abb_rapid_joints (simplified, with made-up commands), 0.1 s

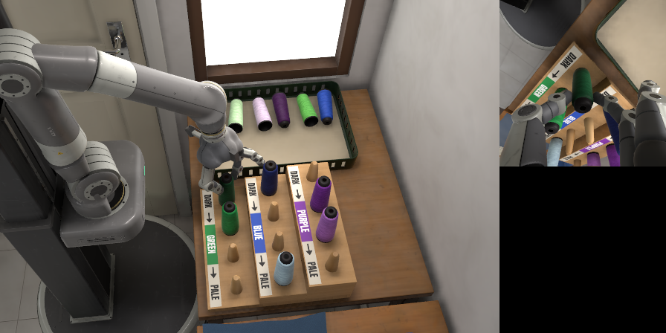R joints -22 -13 -15 138 -29 57 -43, 390 -5 122, 12 -10 -99, 74 67 2, 34, tips 0 -30 175, 30 108 171, 0 27 178, -30 103 173. Torso joints 580. Base. Camera 360 -745 1243, 7 57 -82, 99 -11 1
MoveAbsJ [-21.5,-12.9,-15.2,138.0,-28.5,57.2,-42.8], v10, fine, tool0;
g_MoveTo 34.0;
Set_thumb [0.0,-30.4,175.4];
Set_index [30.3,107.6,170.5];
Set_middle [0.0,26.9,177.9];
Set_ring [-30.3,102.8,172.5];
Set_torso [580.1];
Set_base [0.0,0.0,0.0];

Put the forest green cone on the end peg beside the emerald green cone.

MoveAbsJ [-21.5,-13.2,-15.2,137.8,-28.7,57.8,-43.0], v20, fine, tool0;
g_MoveTo 19.3;
Set_thumb [0.0,-29.4,175.4];
Set_index [30.3,108.6,170.5];
Set_middle [0.0,25.9,177.9];
Set_ring [-30.3,103.2,172.4];
Set_base [0.1,0.0,0.0];
